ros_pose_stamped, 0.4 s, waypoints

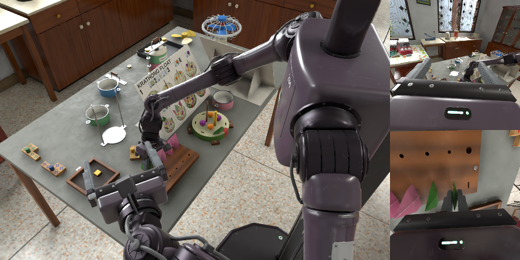R 572 -107 69, 11 27 -96, 37 88 29, 10. L 457 260 590, 57 -82 -7, -82 -58 0, 110. Base. Camera 246 594 1041, 13 -69 -71, -98 -19 0
right_pose: {position: {x: 0.5724, y: -0.1066, z: 0.0690}, orientation: {x: 0.194, y: 0.970, z: 0.143, w: 0.029}}
right_gripper: {position: 0.0105}
left_pose: {position: {x: 0.4574, y: 0.2596, z: 0.5900}, orientation: {x: 0.650, y: -0.336, z: 0.604, w: 0.316}}
left_gripper: {position: 0.1100}
base: {forward: 0.0000, left: 0.0000, turn_left: 0.000}

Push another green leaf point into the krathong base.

right_pose: {position: {x: 0.5641, y: -0.1265, z: 0.1404}, orientation: {x: 0.037, y: 0.989, z: 0.143, w: 0.005}}
right_gripper: {position: 0.0005}
left_pose: {position: {x: 0.4571, y: 0.2592, z: 0.5901}, orientation: {x: 0.650, y: -0.336, z: 0.605, w: 0.315}}
